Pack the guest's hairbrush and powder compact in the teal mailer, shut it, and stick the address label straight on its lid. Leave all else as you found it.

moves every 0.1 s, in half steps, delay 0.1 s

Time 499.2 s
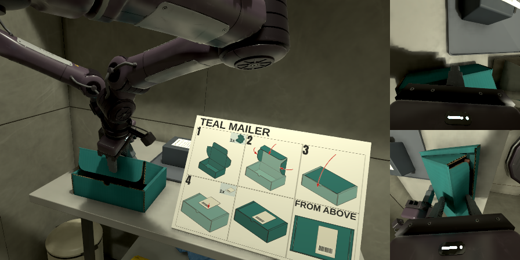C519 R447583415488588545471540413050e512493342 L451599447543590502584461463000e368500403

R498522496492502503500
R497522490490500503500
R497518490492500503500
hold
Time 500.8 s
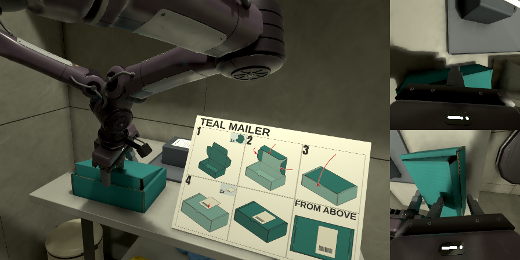C519 R444590408486591538469533411057e512497342 L452599446543590502584461463000e368500403

R496534494e491512507
R498528496
R498516496
hold
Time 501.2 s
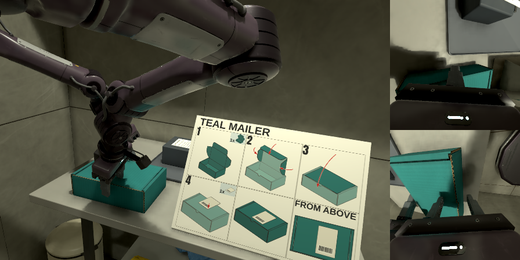C519 R444597407486591538469533411057e510500343 L452599446543590502584461463000e368500403

hold
hold
hold
L496498498
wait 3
R498472498500498500500 L492472505
R500440500502494500518 L483444515502500500500
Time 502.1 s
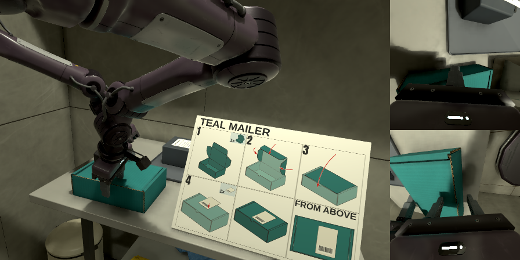C519 R444597407486591538469533411058e510500342 L451599446543590502584461463000e368500403

R511420511508486501500 L459430513508498505500
R524418520512476501500 L434430503513496507500e432440523
R536424529514470503500 L414440495517496509500
R544434532516468503500 L403454486521496512500
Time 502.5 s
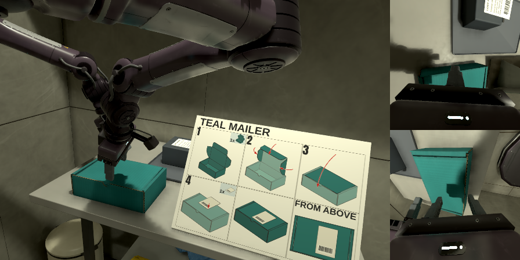C519 R448580411480588542482539410075e518490335 L441584449539591510586467462000e351486408

R545440534516468501500e525468464 L399460482521496512500
R545440536516468501500e521470468 L399460482521496514500
R545442534516466503500e514476473 L399462482523496514500
R548442532518466503500 L399460482523496512500
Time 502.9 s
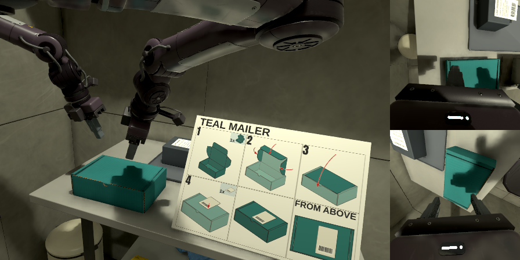C519 R459566418467583546504550413076e523484327 L418574446530591527590482461000e330477406

R546440532518468501500 L401462482521496512500
R546440532516468501500 L407464482519496514500
R546440532516468501500 L423470486515498511500
R546442532516468501500 L446478492511498507500
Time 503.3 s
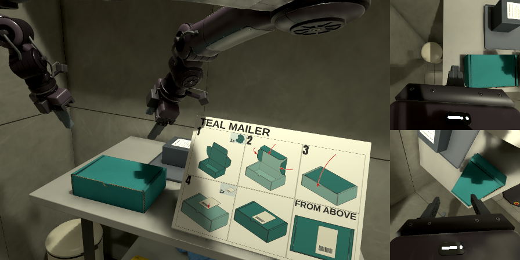C519 R469553426454576546524560424076e524480324 L397566442521588542592496461000e314472400

R546442532516468503500 L472490496506498504500
R546442530516466503500 L492496497
R546444530516468501500
R544446528516470501500
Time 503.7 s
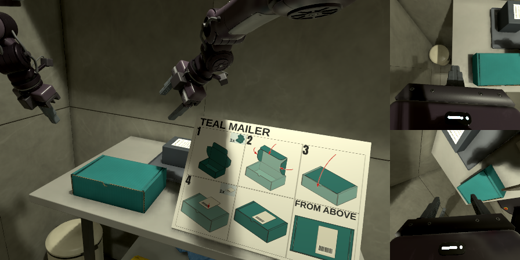C519 R479542432443571542539568438076e523477326 L392564442519587546593500462000e312472398

R533454519514476501500 L498498498
R521464514510482501500
R510482505504490500500
hold
